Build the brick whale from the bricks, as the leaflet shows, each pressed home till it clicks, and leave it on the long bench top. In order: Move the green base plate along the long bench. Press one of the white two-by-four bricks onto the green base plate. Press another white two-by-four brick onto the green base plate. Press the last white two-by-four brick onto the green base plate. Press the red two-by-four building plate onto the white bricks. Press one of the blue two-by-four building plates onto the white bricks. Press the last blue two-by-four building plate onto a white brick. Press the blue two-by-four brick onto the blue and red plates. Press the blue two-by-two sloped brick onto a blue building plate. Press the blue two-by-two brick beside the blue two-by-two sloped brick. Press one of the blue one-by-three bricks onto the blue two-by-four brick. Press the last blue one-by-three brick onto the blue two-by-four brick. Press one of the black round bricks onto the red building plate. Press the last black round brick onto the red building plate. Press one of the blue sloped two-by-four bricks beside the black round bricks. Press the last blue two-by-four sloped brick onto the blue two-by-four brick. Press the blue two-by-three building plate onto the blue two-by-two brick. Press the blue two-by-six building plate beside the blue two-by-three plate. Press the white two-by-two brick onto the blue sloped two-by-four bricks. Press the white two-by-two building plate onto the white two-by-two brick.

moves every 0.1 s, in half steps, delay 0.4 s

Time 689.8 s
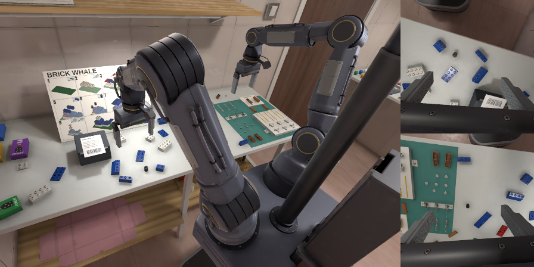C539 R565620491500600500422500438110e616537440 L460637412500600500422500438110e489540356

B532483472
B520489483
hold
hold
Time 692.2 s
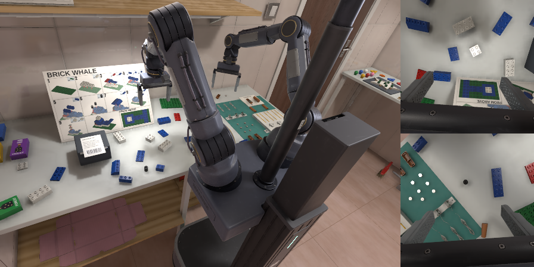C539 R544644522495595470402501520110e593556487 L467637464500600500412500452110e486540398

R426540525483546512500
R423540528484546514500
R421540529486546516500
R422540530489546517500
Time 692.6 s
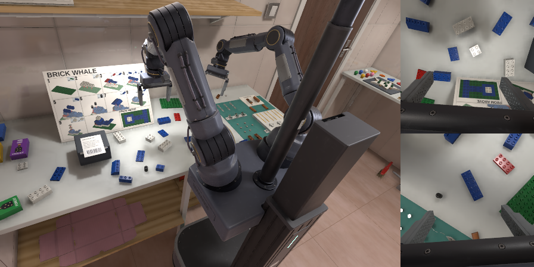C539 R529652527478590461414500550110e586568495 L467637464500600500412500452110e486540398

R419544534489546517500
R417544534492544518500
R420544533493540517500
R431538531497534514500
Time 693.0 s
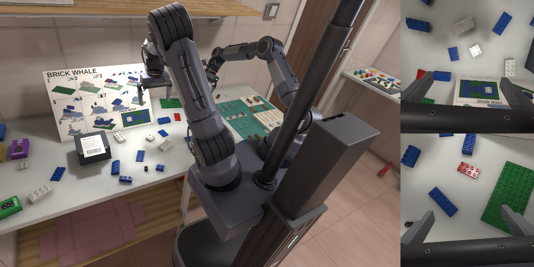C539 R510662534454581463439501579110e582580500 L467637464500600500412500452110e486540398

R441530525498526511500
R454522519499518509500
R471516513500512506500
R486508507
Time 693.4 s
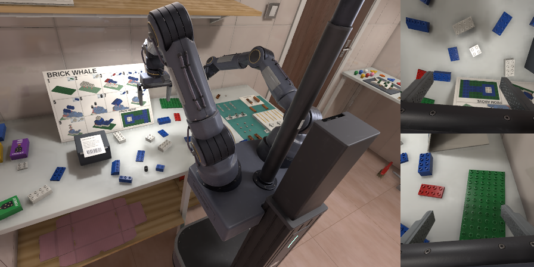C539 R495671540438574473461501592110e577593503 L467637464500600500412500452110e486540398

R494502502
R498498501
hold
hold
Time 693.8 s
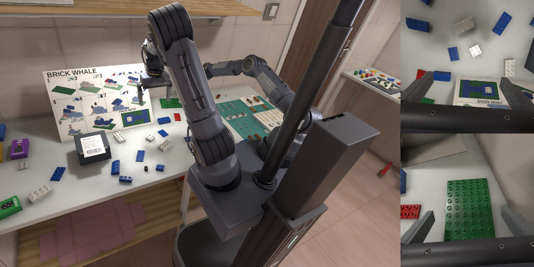C539 R486676544431570480472500596110e573600503 L467637464500600500412500452110e486540398

hold
hold
hold
R503496497
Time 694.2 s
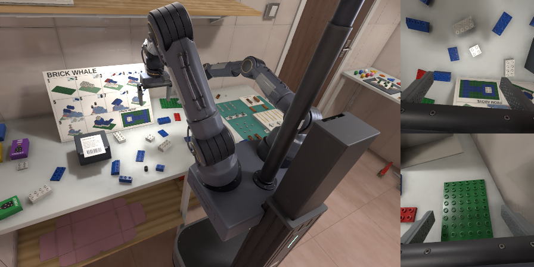C539 R486676544431570480472500596110e573600503 L467637464500600500412500452110e486540398

R505496496
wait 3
R500506494500502500500
R499516492
R499524492
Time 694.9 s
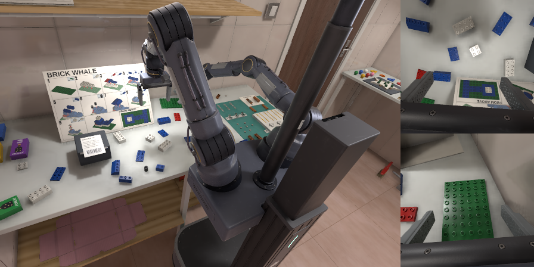C539 R486676544431570480472500596110e573600503 L467637464500600500412500452110e486540398

R501526496
R501524497
R501518497
R501510497
hold
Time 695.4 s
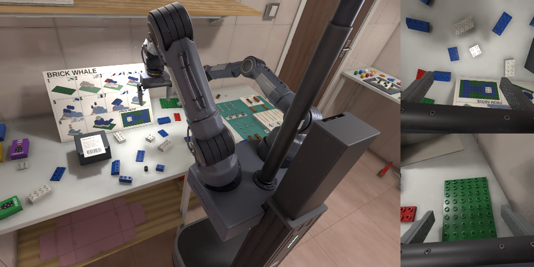C539 R486680543431570481473500596110e573602503 L467637464500600500412500452110e486540398

hold
R502498499500500500471
hold
hold
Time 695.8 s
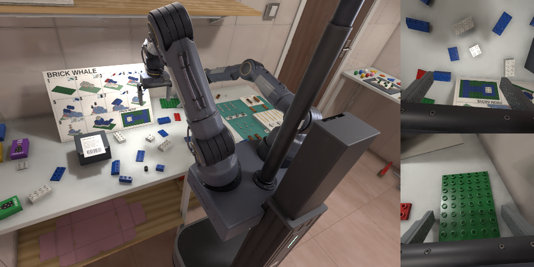C539 R486683543431570481473500596110e573604503 L467637464500600500412500452110e486540398

R501498497
hold
hold
hold
hold
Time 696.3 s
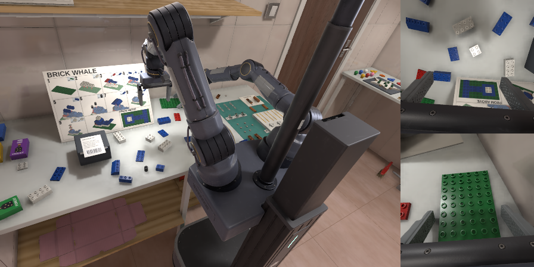C539 R486683543431570481473500596095e573604503 L467637464500600500412500452110e486540398

R502482499
R503464497
R512450485500496500500
R523446468500492500500
R542456445500486500500
R560470419500482500500
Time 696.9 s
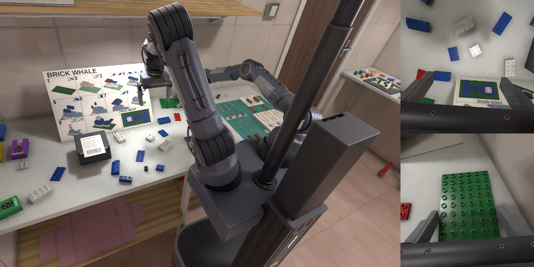C539 R486681543431570481473500596094e573601503 L467637464500600500412500452110e486540398

R575482401500478500500
R578490393498474501500
R580496392498470501500
R581496390500468500500
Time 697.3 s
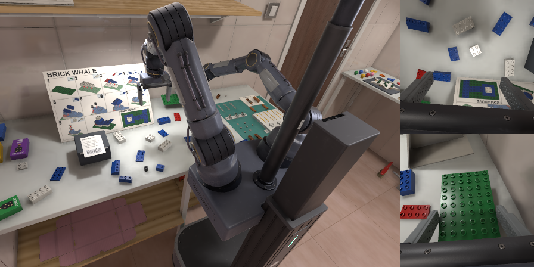C539 R492672534433570476467500594094e581586502 L467637464500600500412500452110e486540398

R583494389499468498500
R583494387499470498500
R583496389498470501500
R581498394498470501500
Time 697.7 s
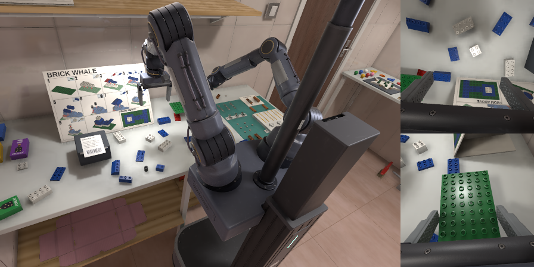C539 R508670513438570464450500586094e593574501 L467637464500600500412500452110e486540398

R581504394499472498500
R575514401499476498500
R561532421500480500500
R545546441500484500500
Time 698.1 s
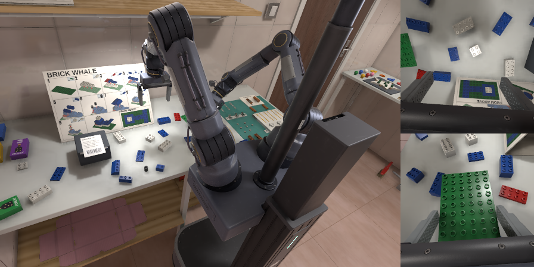C539 R525669490447570452433500574094e602566498 L467637464500600500412500452110e486540398

R528552465500488500500
R513546483500492500500
R504534494
R504520499
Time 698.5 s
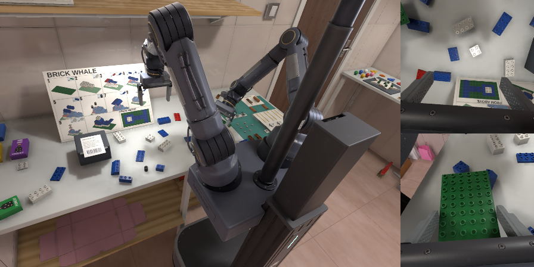C539 R539674472456570444422500562094e605567499 L467637464500600500412500452110e486540398

hold
R502500499
hold
hold
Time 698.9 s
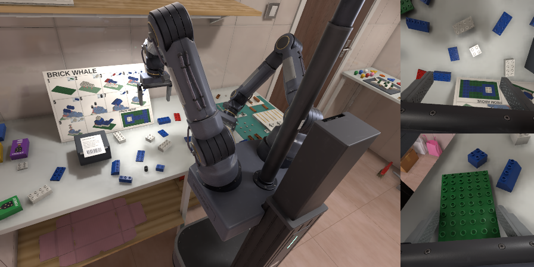C539 R541683468458570442419500558094e604573503 L467637464500600500412500452110e486540398

hold
hold
R499500498
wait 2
R500498500
hold
R502498499500500500510 L499500496500500500460
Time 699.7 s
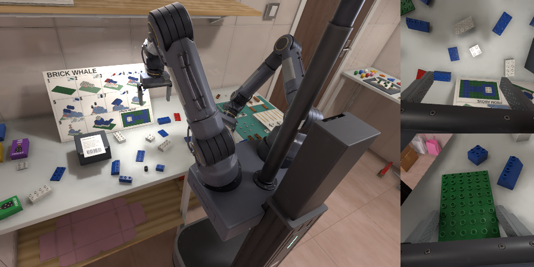C539 R541683468458570442419500558094e603574503 L467637464500600500412500452110e486540398

R501498497500500500509 L489504487500500500460
L475510473500500500460
L453520453
R502494499 L436528434
R502478499 L423534417500500500460
R500458500e510468481 L415536407500500500460
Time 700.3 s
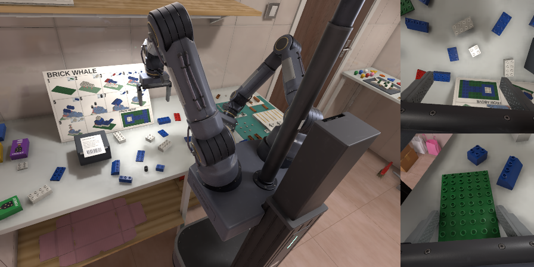C539 R541683469458570442419500558094e603573503 L465637462500600500412500452110e486540397

R500442511505500496500e507446468 L414540403500500500460
R501440527514500491500e498432454 L417538406501500502460
R500444559522500484500 L416538403
R500458589530500478500 L418538402500502500500
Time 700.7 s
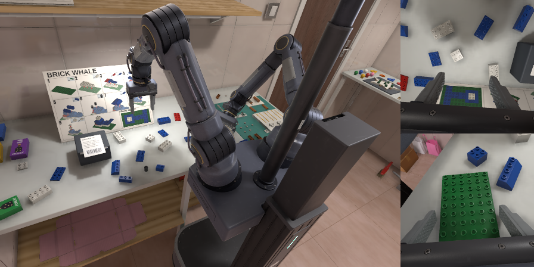C539 R541679469458570442419500558103e605570501 L449645445501600500412500452069e482541391

R500466613537500474500 L419538404500516500500
R500474623542500470500 L419538404500534500500
R501476627543500467500 L418538402499548503500
R500478619540500471500 L420538403501558502500
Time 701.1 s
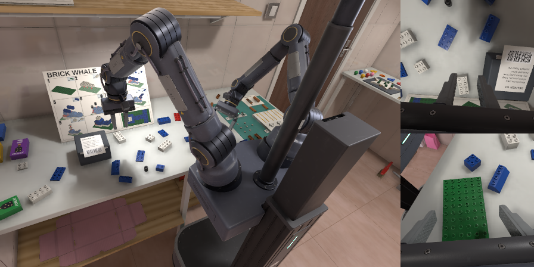C539 R541668481466582453419500558103e602555490 L431653425500600500412500453029e476543387

R503478607535500474500 L421536405501564502500
R502480595530500478500 L422536407500568500500
R503484578524500483500 L423536411500568500500
R503488561517498488500 L425534415501564502500
